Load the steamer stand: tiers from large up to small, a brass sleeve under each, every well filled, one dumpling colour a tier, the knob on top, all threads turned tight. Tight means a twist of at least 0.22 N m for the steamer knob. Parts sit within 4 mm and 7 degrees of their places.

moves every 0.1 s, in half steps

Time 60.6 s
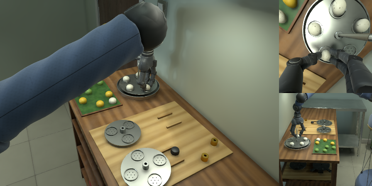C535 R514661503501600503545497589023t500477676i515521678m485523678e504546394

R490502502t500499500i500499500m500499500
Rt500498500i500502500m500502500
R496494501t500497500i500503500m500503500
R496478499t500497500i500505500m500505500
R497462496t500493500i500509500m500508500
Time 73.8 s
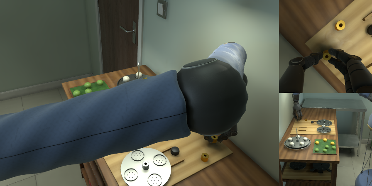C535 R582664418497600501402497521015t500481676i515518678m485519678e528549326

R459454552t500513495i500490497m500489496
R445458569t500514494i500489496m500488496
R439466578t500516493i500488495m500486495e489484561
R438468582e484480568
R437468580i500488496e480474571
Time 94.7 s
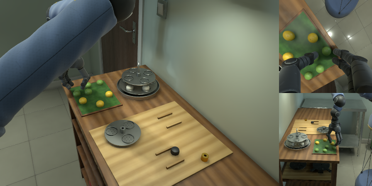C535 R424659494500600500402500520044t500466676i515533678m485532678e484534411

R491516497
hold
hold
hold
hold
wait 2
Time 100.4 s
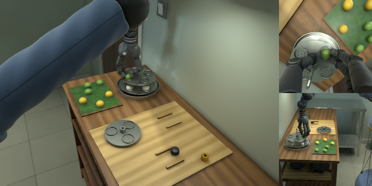C535 R491650511497600501405496532025t500475676i515522678m485521678e493535402

R496482501t500497500i500504500m500504500
R494466499t500493500i500508500m500509500
R477456494500498498500i500508500m500509500
R457458489t500495500m500507500
R432470486500496498500
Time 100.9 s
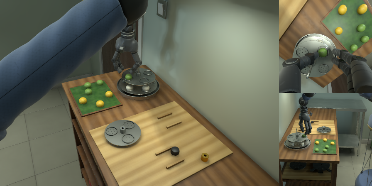C535 R486642510497600501406497533041t500467676i515531678m485531678e491530400

R414484483500494500500
R403500481498494500500e489490506
R403514481498494498500
R405528482498494498500
R411538481500494500500
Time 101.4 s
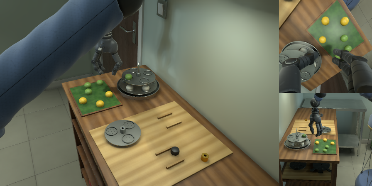C535 R462643505499600501404499527043t500466676i515532678m485532678e489528401

R415548481500494500500
R420554482498494500500e493526528
R425552487498494500500
R435548487500494498500
R455536490
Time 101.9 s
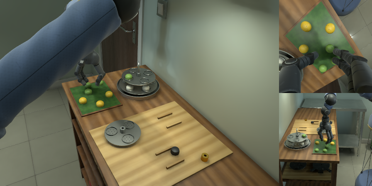C535 R441658500500600500402500522043t500466676i515532678m485532678e487534408

R472520493500498500500
R485508497
hold
hold
hold
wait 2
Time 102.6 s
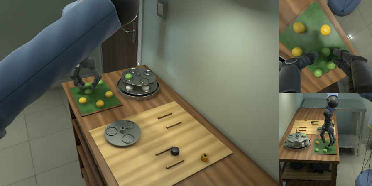C535 R438661499500600500402500521043t500466676i515532678m485532678e487536409

hold
R498508500
R498518500t500503500i500497500m500498500
R498524500m500497500
R498524502t500501500i500499500m500499500
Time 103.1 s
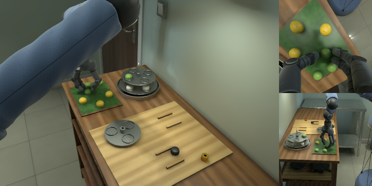C535 R438665499500600500402500521039t500469676i515530678m485530678e487538410

R498520502t500504499i500497499m500496499
R498512500t500501500i500499500m500499500
R498504498t500503500i500497500m500498500
Rt500500501i500499501
Rt500502500i500499500
R496498501t500499500
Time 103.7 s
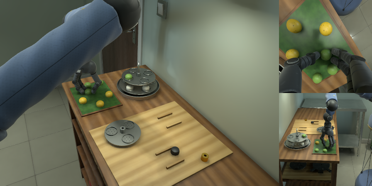C535 R438668500500600500402500521034t500471676i515528678m485528678e488540411

hold
hold
Rt500504500i500496500m500496500
hold
hold
Rt500499500i500501500m500496500
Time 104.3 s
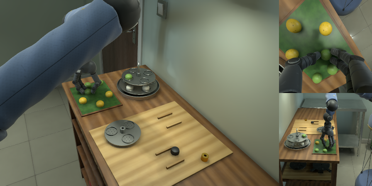C535 R438668500500600500402500521029t500473676i515525678m485525678e487540411

Rt500500501i500501500m500501500
Rt500503499i500498499m500499499
Rt500506498i500496499m500498499
Rt500504499i500497500m500498500
Ri500497500m500498500
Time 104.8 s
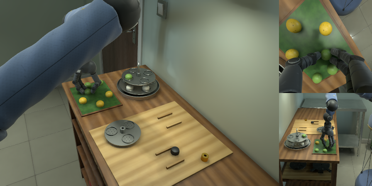C535 R438668500500600500402500521028t500475676i515525678m485525678e487540411

Rt500503499i500496499
R498494498t500504499m500497499
R500480500e497488494
R510462500500498500500t500504499i500496499m500496499e498476488
R533448502500492500500e504472479
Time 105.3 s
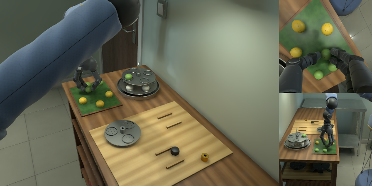C535 R440663500500600500402500519026t500475676i515524678m485523677e487537409

R558444504500486500500t500504499i500495499e509470472
R576448505498482502500t500505499e511474470
R587448509498482502500e511476470
R587452509500482500500t500506498i500495498m500496499e508478474
R587452507500480500500e504478477
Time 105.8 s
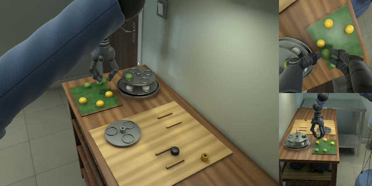C535 R463649502498600500400498502025t500476676i515523678m485523677e490529401

R589454507500480500500t500506498i500494498e501480482
R591458508500482500500
R591464508500482500500
R595472507500482500500
R597480507500482500500
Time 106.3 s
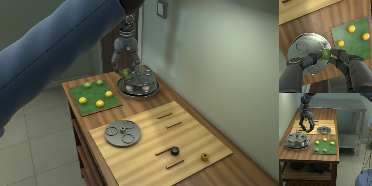C535 R489640504497600500401497484024t500476676i515523677m485522677e491525396

R595490507500482498500e492504514
R591502508500482498500
R579516508500484498500e508538521
R556534504500488500500e519552517
R533542500500492500500e517546513
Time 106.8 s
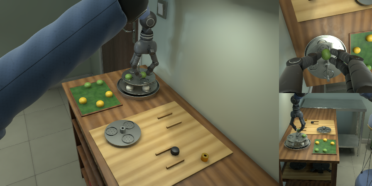C535 R511645506495600499405495470023t500476676i515523677m485522677e492530400

R510532500502496498500
R498520500
R494506499500500498500
hold
hold
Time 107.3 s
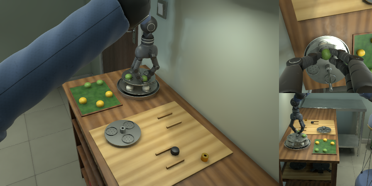C535 R511649506497600499405496469023t500477676i515523677m485522677e493534400

hold
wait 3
R498500502500498500500t500503499i500496499
R501504504t500501500i500499500m500499500
Rt500499500i500501500m500501500
R498496500t500498500i500503500m500503500
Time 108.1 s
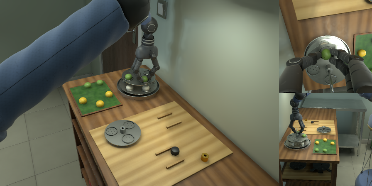C535 R512650507496600499405496468025t500476676i515523678m485522677e493534401

R496478499t500496500i500504500m500504500
R494462499502502500500t500494500i500506500m500506500
R482448501502506498500t500493500i500507500m500507500
R466442502500510498500t500494500m500506500
R436452505500512498500
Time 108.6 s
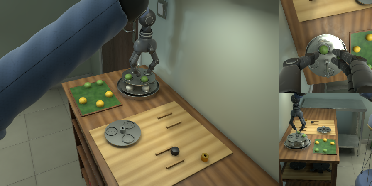C535 R508640507497600500404497472040t500468676i515531678m485530677e491529399

R414470509500514498500m500503500
R402488511500516500500m500502500
R399502512500518500500m500501500e487504519
R400516510498518500500m500500501e486510525
R400524510500518500500e489516528
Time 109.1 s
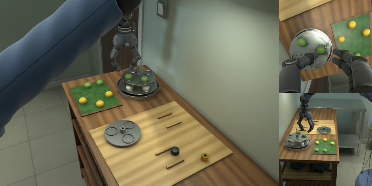C535 R483638510499600500401499488044t500466676i515532678m485533677e488527401

R402532511500518500500
R404536511500518498500
R406540509500516498500
R406542509502516500500
R406544511502512500500
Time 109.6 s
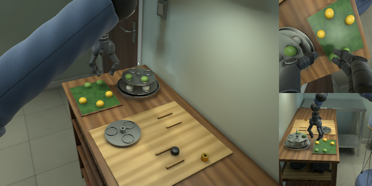C535 R457649512500600500400500504044t500466676i515532678m485532678e485533409

R410544510500508500500
R414540509e474526539
R424536507
R444524506
R466514502
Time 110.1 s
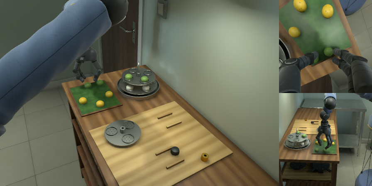C535 R436660514501600500400501508044t500466676i515532678m485532678e478539419

R482506501
hold
hold
hold
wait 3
R498506500m500499499
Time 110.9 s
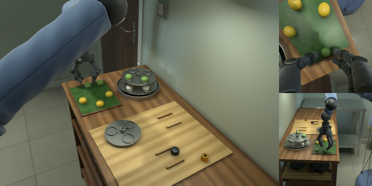C535 R434661515500600500400500508044t500466676i515532678m485532678e478540420

R498516500t500503499i500498500m500497499
R498524500t500503500m500496500
R498524500t500501500i500499500m500499500
R498520500t500504500i500497500m500497500
R498514500t500500501i500501500m500500501
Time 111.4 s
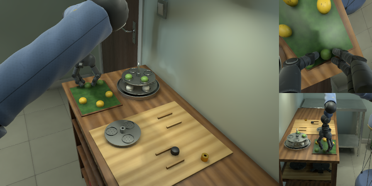C535 R435667515500600500400500508037t500470676i515530677m485529678e479544421

Rt500503500i500498500m500498500
Rt500500501m500499500
Rt500503499m500498499
Rt500500501i500499501m500499500
Rt500504500i500497501m500496500
Rt500504500i500496500
Rt500506500i500495500m500496500
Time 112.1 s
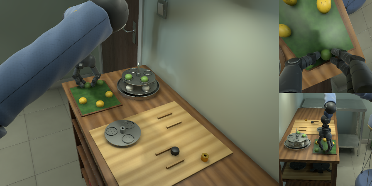C535 R435668515500600500400500508030t500473677i515527678m485526678e479545421

Rt500501500i500495500m500501500
Rt500501500i500499500m500499500
Rt500504498i500498499m500497499
Rt500507497i500496498m500495498
Rt500506498i500497499m500496499
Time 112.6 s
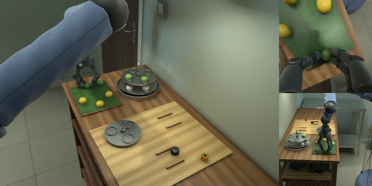C535 R435668515500600500400500508027t500475676i515525678m485525678e479545421

Ri500496499
hold
R496496501m500496499
R498482500
R504468501
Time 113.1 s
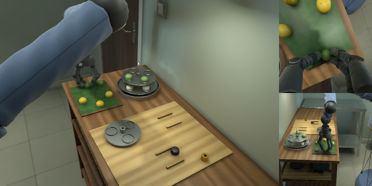C535 R435666515500600500400500508025t500476676i515524678m485524678e479544421

R528456507
R553452513500500502500e504480487
R573454520e503478485
R585458523
R587462523500500500500
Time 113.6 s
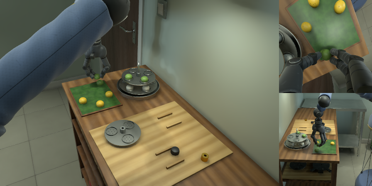C535 R451655519499600500400499508025t500477676i515524678m485524678e480538417

R587460523
R590460525500500500500t500504499m500496499
R588462525t500505499i500496499
R589466523500500500500m500495499
R590470525e481506518
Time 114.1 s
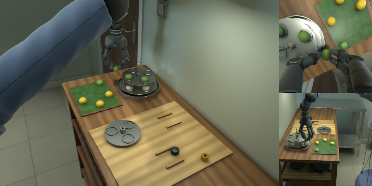C535 R476645526497600500400497508024t500477676i515523678m485524678e479537417

R588480525502500500500t500506498i500496499e478514526
R579492522t500507498i500495499m500494499e479526532
R560510516500500500500e485534529
R536524510
R515526505
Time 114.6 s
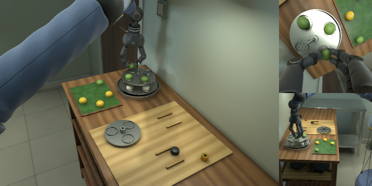C535 R495646532496600500400496507023t500478676i515522678m485523678e475542423

R502520502
R496510499
hold
hold
hold
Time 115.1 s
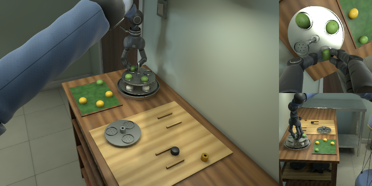C535 R496649532496600500400496507022t500478676i515522678m485523678e476544423

hold
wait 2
R497500496t500503499i500498499m500497499
R499502496500498500500t500499500i500500501m500499500
Rt500498500i500502500m500502500
R498494498500502500500t500497500i500503500m500503500
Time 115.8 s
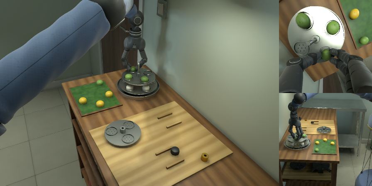C535 R496650532496600500400496507025t500476676i515523678m485524678e476544423

R496480499t500497500i500504500m500504500
R491464497t500492500i500508500m500508500
R473456495500502498500t500492500i500507500
R449458489500504498500i500506500
R424472483500506498500t500497500
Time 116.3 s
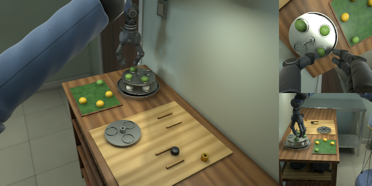C535 R489641530497600501401497510042t500467676i515532678m485532678e476538420

R405488480500506498500
R397510480500506498500e505494493
R399528481500508500500e506506499
R406546484498508500500
R416558485498506500500
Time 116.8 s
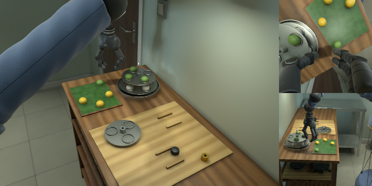C535 R463648525499600500401499517044t500467676i515532678m485532678e478536417

R424562485500506500500
R435558487500506500500
R454546490500504500500
R471530495500502500500
R487512498
